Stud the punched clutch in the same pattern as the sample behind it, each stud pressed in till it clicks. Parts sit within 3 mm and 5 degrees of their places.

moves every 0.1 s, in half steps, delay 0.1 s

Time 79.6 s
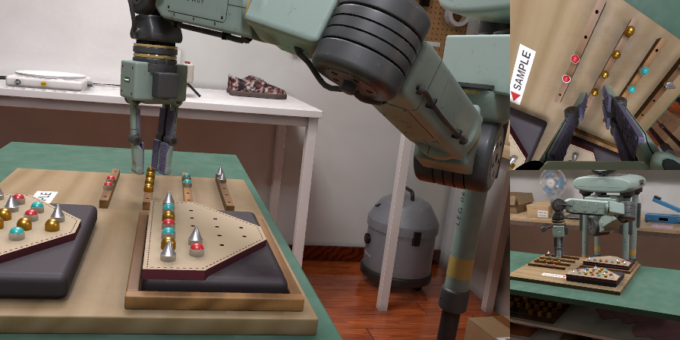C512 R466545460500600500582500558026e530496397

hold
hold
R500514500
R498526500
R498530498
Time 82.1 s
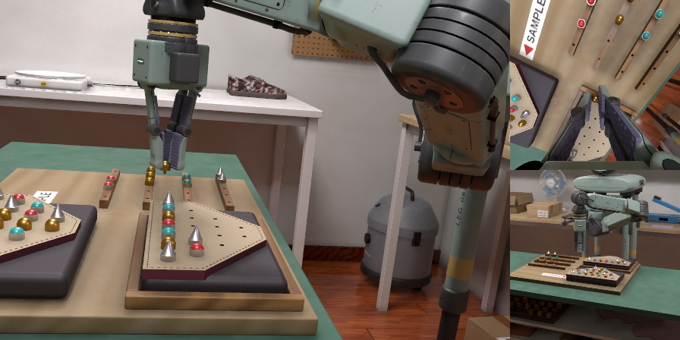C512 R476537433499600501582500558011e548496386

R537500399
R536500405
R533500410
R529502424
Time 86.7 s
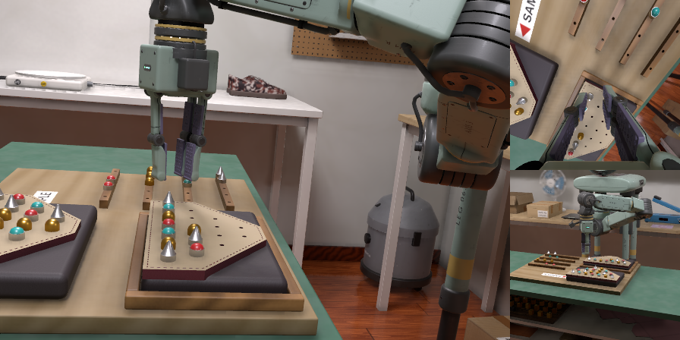C512 R478538430500600500581500558026e554494385

R465500600e417514537
R466502598e422508542
R468504594e432498546
R471508589
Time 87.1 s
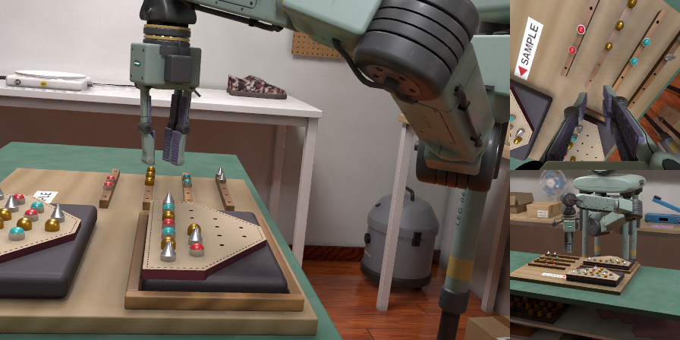C512 R471538448500600500581500558026e538494393

R476516573
R480522558
R488522538
R492522523
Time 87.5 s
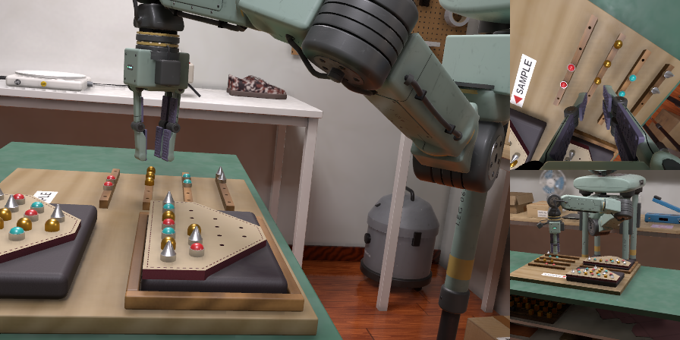C512 R465541466500600500581500558026e527494402

R496516512
R499510504
R500504500
hold
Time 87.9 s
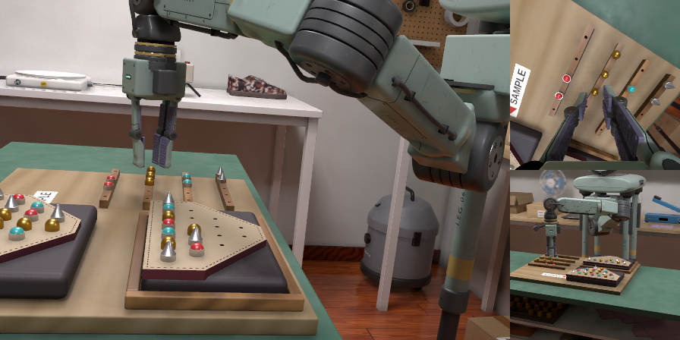C512 R464545470500600500581500558026e524495403

hold
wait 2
R500514500
R500526500
R498530500
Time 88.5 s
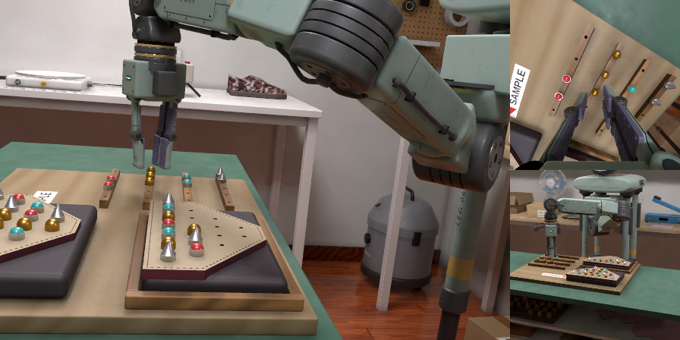C512 R464546470500600500582500558026e524495403

R498524500
R500516500
R500510500500500500474
hold
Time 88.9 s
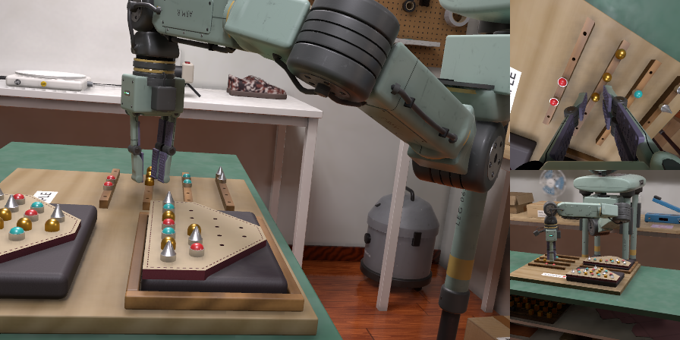C512 R464551470500600500582500558026e524498402

R500502500
hold
hold
R500488500
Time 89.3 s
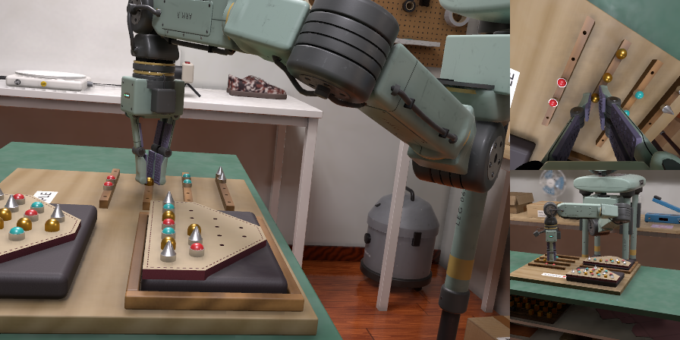C512 R464551470500600500582500558013e524498402

R500474498
R504456490
R508446479
R518446454
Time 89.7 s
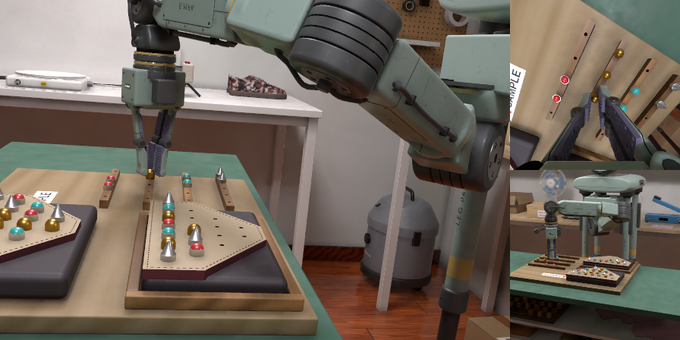C512 R464547469500600500582500558012e525496402

R526456427
R534474406
R537490399
R540498395
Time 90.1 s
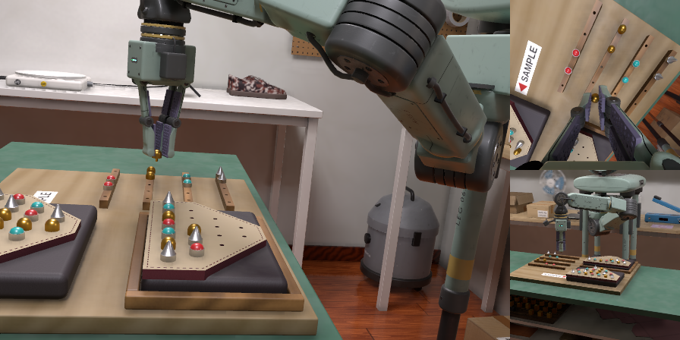C512 R469537455499600500582500558012e535494395

R539500397
R537502397
R538502395
R537500399
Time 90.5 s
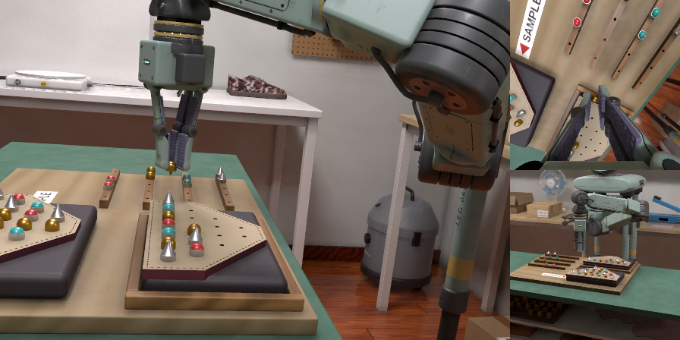C512 R477537434499600501582500558012e551497384

R533500410
R529500422
R523502433
R516502452
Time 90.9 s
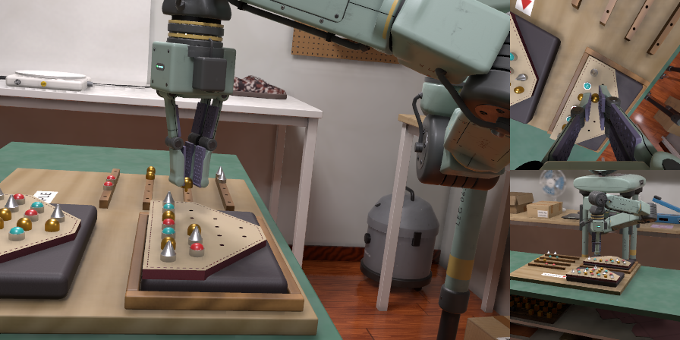C512 R484537416500600501582500558012e564501379

R511502467
R507502481
R504504488
hold
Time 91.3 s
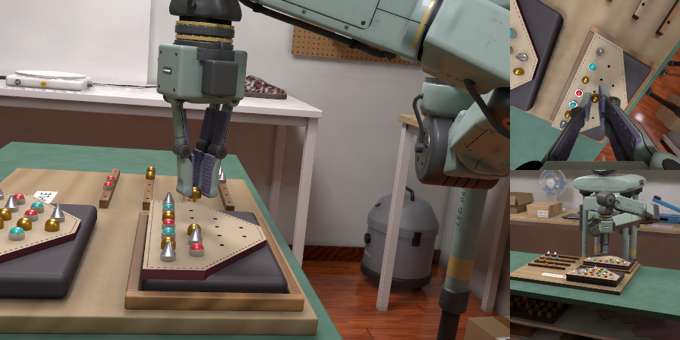C512 R487538406500600500582500558012e569503377

hold
hold
hold
hold
R500514500
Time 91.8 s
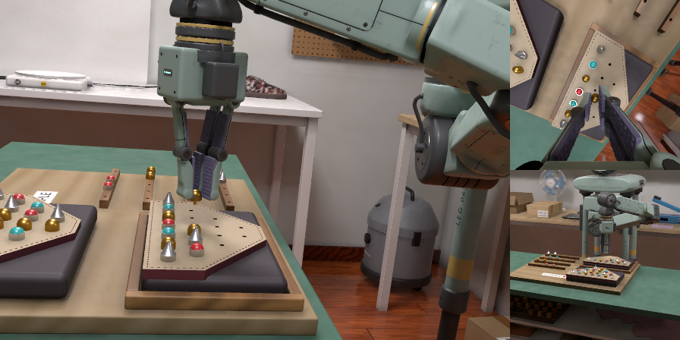C512 R487538406500600500582500558012e569503377

R500528502
R500532500
R500528500
R500524500e506502499
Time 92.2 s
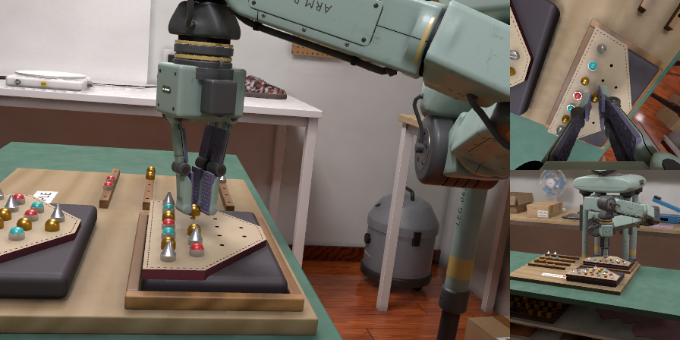C512 R487543406500600500582500558012e569505376

R500520500e508492501
R500518500e508486503
R500522500e508486503
R500528500
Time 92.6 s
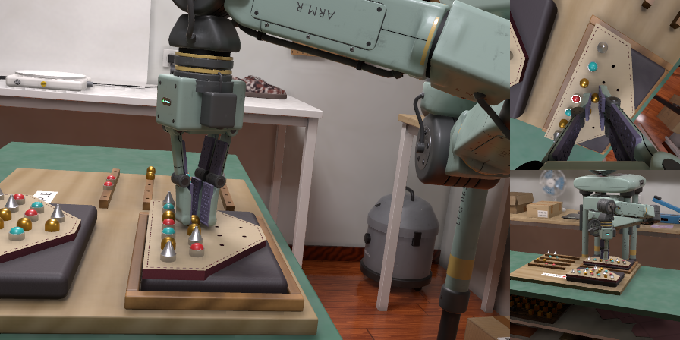C512 R487546406499600500581501558012e571504376

R500530500
hold
hold
R500526502
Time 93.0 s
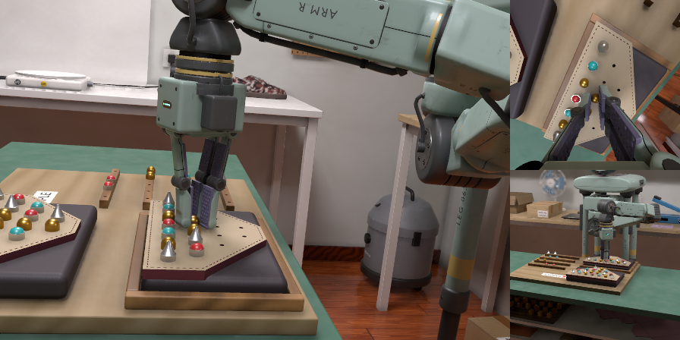C512 R487547406499600500581501558012e572502377

hold
R500524502
R500512502
R500502502502500498510
R500500502502500498506
hold
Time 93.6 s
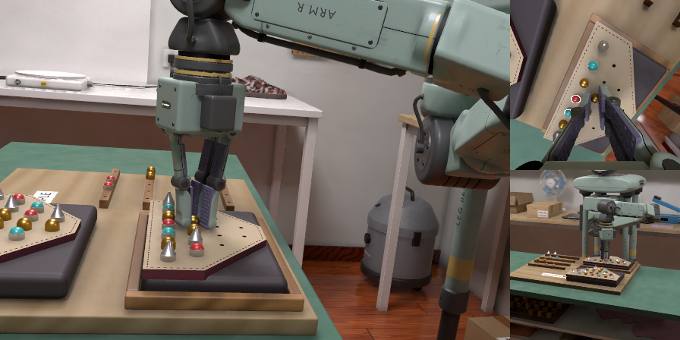C512 R487547406500600500581500558013e572502377

hold
R500498500
hold
hold
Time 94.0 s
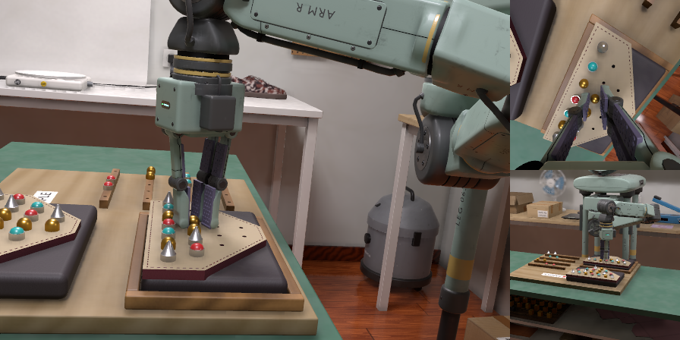C512 R487546406500600501581500558018e571502377

hold
R500488500
R500474502
R501464516
R502464535500500500508
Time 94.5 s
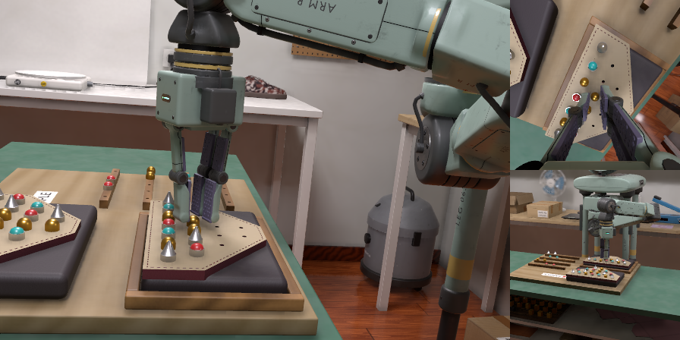C512 R487544406500600500581500558018e571501377

R504476561
R506488586
R508498601
R506500608
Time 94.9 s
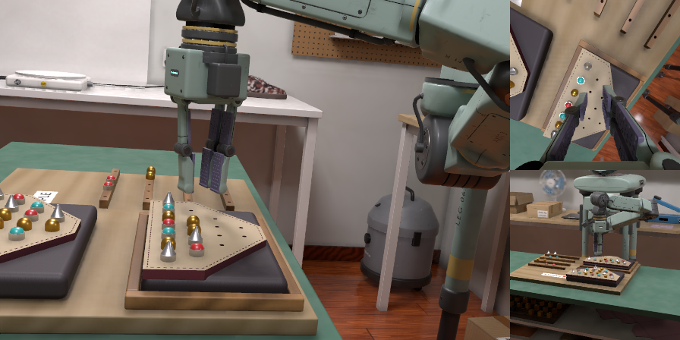C512 R488538418500600500581500558026e568497380

R506500608
R506500608e438500518
R506500608e432506519
R506502608e431498527
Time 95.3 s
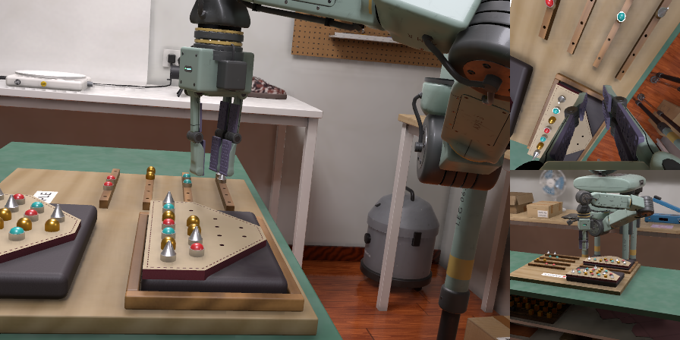C512 R490538440500600500581500558026e558493384

R508500609e424502532
R509500605e423502538
R507504605e426496545
R506510596e424512544
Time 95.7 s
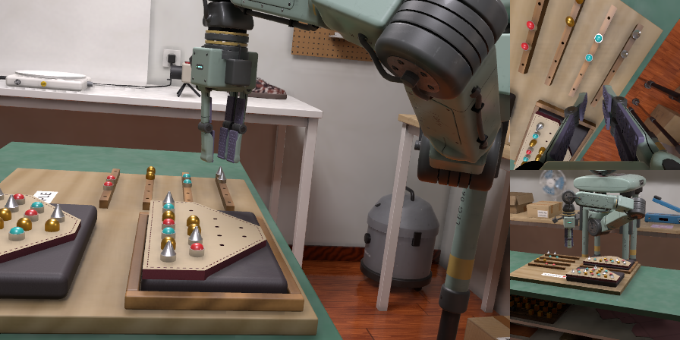C512 R491538460500600500581500558026e543493390

R505516580e433518540
R504522561
R503522543
R502520525
